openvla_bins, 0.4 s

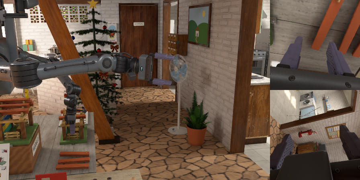R 137 -77 1077, 97 14 -22, 5 -93 -37, 94. L -422 277 1851, 1 97 25, 16 24 -96, 49. Base. Camera 1692, -1 -97 -25

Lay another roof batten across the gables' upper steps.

128 128 128 128 128 128 255 142 166 69 128 130 129 133 128 128 128
